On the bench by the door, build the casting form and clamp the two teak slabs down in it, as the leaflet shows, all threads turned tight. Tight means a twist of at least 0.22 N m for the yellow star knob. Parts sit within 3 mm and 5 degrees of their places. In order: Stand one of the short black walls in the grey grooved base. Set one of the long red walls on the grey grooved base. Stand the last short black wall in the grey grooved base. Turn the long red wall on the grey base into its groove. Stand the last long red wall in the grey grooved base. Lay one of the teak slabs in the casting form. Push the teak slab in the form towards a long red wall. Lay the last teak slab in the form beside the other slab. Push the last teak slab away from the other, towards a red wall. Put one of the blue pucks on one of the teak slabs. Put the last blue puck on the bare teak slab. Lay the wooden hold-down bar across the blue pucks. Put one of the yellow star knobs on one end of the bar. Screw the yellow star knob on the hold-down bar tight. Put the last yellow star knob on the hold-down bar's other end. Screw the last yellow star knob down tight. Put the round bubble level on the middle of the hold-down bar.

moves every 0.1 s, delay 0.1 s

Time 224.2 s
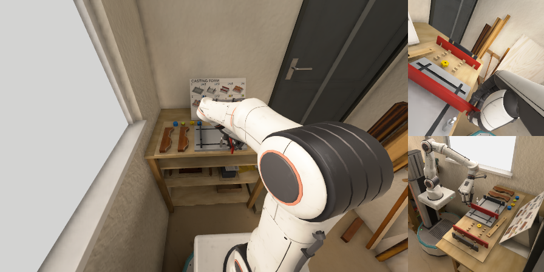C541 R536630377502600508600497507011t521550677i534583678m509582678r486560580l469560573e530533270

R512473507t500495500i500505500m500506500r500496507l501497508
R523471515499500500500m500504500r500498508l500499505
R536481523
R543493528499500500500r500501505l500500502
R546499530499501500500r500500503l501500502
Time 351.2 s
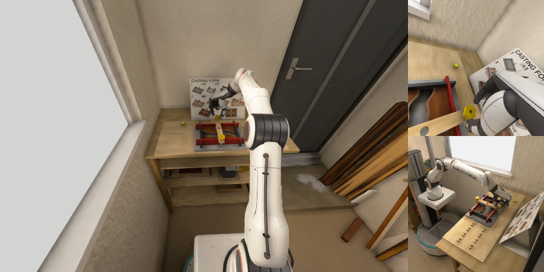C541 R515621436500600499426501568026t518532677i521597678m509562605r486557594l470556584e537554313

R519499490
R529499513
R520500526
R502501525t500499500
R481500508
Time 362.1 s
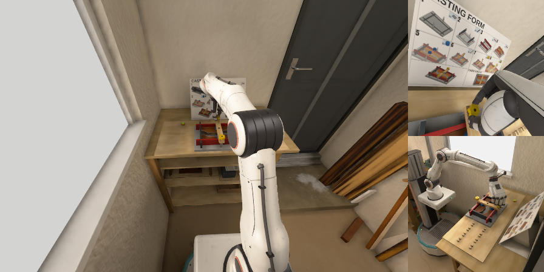C541 R519622437500600501556499583012t517542676i523588679m510564589r486561579l469560572e524548304

R500495499t500499500i500501500
R498488499t500499500i499502500
R492482500500499500500t500501500i500499500
R476482502500496500500t501499500i500500499
R461488505500493500500t502493500i500507499m500500503r500499502l500499502
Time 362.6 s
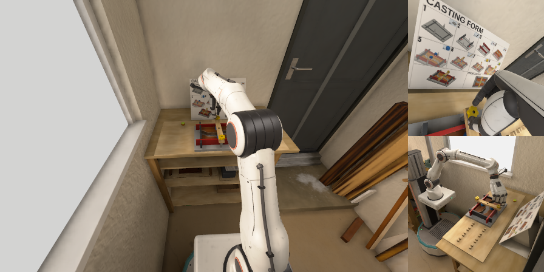C541 R514615438500600501555499584015t516541676i522590679m510564589r486561579l469560572e522548305

R450494508500491500500t503494500i499508499m499498509r500499506l501497507
R448498508499490500500t503496500m499499506r500498505l501498505
R446500508500489500500t503499500m499498509r500497509l501498508
R446499507500489501500t502500500m500501505r500499505l501499506
R446499507500490501500m500502505r500501505l501499505
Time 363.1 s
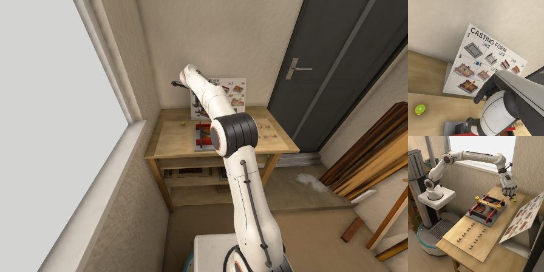C541 R482614443501600499536500593024t521535676i521599678m509562600r486558590l469556582e513557312

R447500508500490501500i500499500m500500503r500500503
R449506508500490501500m500500503l501499502
R453514507501491501500r500499502
R470529504501494501500m500500503r500499502l500500501
R488540502
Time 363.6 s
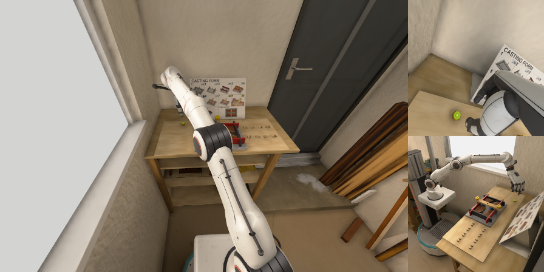C541 R460621446502600499522500597024t521535676i521598678m509563604r486557593l470555585e502570320

R499536501m500499502
R502525500
R503511499
hold
hold
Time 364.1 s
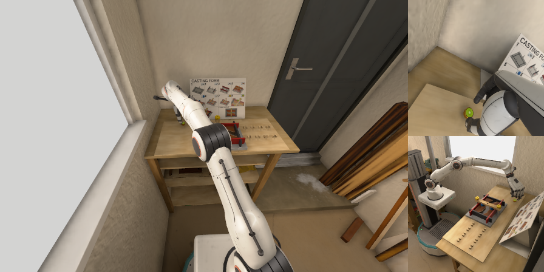C541 R459633446500600500522500598023t521535676i521598678m509561605r486557594l470555585e502569320

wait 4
R502498499
hold
hold
hold
R501507498500499500500
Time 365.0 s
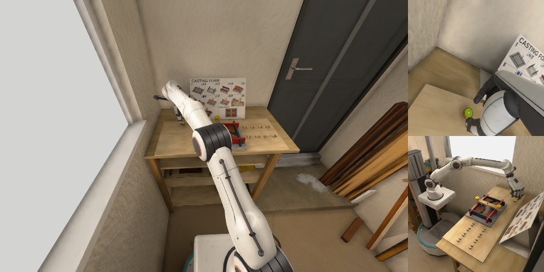C541 R459633446500600500522500597023t521535676i521598678m509561605r486557594l470555585e502569320

R501515498
R502518499
R501516499t501502500i500498500
R501510499t501504500i500496500
Rt500504500i500496500
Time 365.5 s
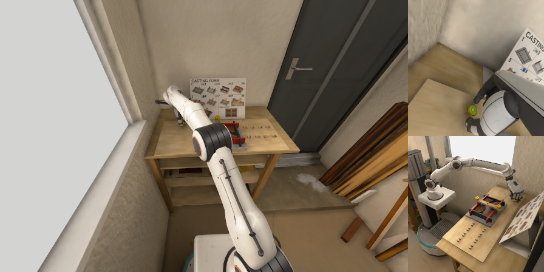C541 R459641446500600500521500598022t521536676i521598678m509561605r486557594l470555585e502569320

Rt500503500i500495500
Rt500503500i500495500
Rt500503500i500495500
R501499499t500503500i500495500
Rt500503500i500495500
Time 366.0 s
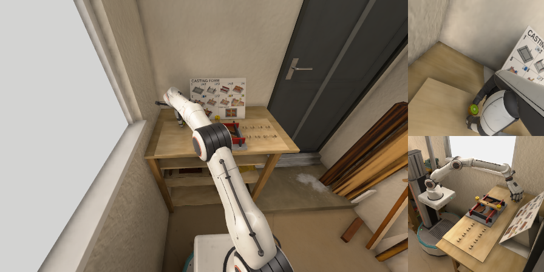C541 R459641446500600500521500598013t522541676i522590678m509561605r486557594l470555585e502569320

Rt500499500i500499500
Rt500504499i501495498m500500498r500500498l501500498
Rt500509498i501491497m500499495r500500496l501500496
Rt501512497i502489497r500500496
Rt501512497i501490497m500500495r500500496l501501496
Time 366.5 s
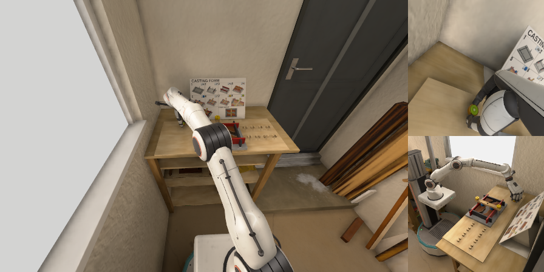C541 R459641446500600500521500598011t521542676i522588678m509561602r486557591l470556582e502569320

R501497499t501512497i501489497m500500495r500500496l501501496
R501490499r500500496
R501479499m500500496r500501496l500501497
R502465498m500500496r500501496l500501497
R506456496500502500500
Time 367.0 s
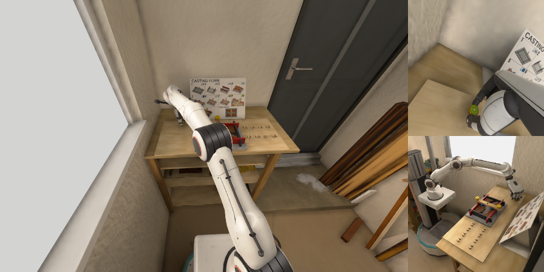C541 R459636446500600500521500598011t521543676i522588678m509561596r486557585l470557577e503568319

R518462490500508500500m500500496r499501496l500501497
R530474483499514500500
R537486478499518500500m500501497r499502498l500501498
R540493477500519500500
R540497477499519499500m500502498r500502499l500501499
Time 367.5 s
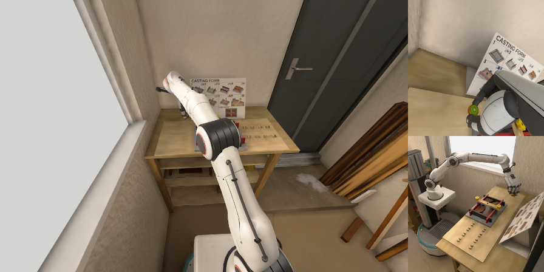C541 R472621439499600500542500591011t521543676i522588678m510562591r486559581l469559573e508557311

R540498477499519499500
R539498477499519499500
R541497476499519499500
R540497477499519499500
R541498477499519499500
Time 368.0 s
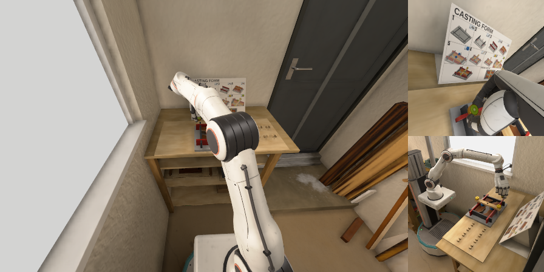C541 R495619426499600501574500567012t521543676i522588678m510564589r486560580l469560572e514549303

R540498477498519499500
R540497477498519499500
R539498478499519498500
R536499479499517498500
R527501484498513499500
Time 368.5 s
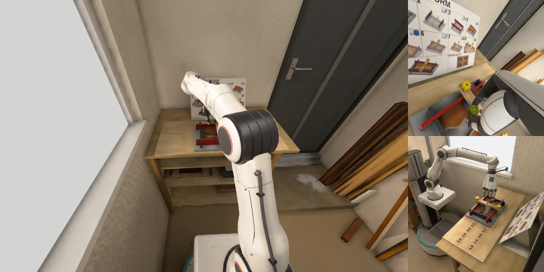C541 R514618415500600501591500541012t521543676i522588678m510564589r486560580l469560572e520544298

R518503489498509499500
R509503494499505499500
hold
hold
R501500499
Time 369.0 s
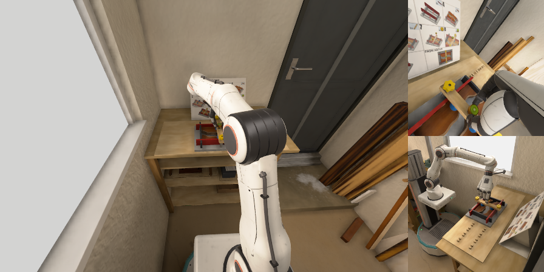C541 R520619411500600500595500530012t521543676i522588678m510564589r486560580l469560572e521544298

hold
hold
R502504499
R502509499500500501500
R502511499
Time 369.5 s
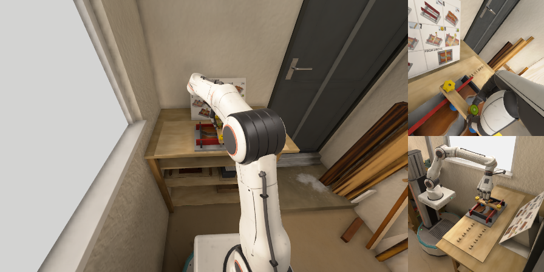C541 R521620411500600500595500531012t521543676i522588678m510564589r486560580l469560572e521544298

R501509499
hold
hold
R501500499
hold
Rt501509498i501492498r500501499
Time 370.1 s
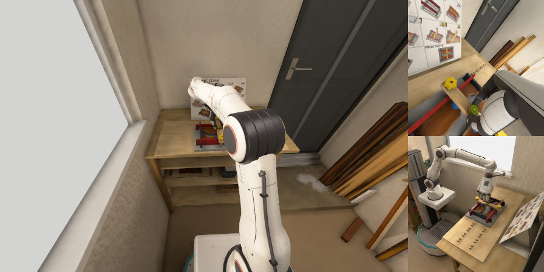C541 R521624411500600500595501530013t522542676i522589678m510564589r486560579l469560572e521544298

Rt500503499i500497499
R501499499t500499500i500501500r500499500
R501498499t500499500i500501500r500499500
R501496499t500498500i500502500
R501491499t500498500i500502500
R501485499t500494500i500507500m500499502r500500502l500499502
R501475496t500495500i500507500m500500503r500499505
R501467493m499498510l501497507
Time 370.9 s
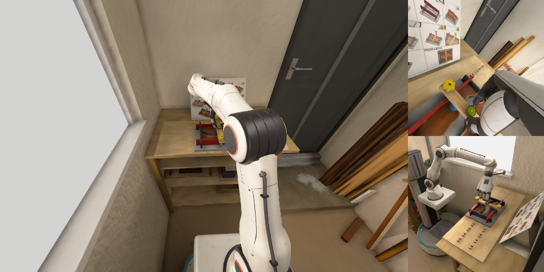C541 R521617411500600500595500530022t522536676i522596678m510563591r486559582l468559574e521544297

R502463485m499499512r500498509l501499504
R503464477m499499510l501498507
R503468473m500500506r500499506l501499506
R503473474l501498504
R503480480m500501502r499500503l500500502
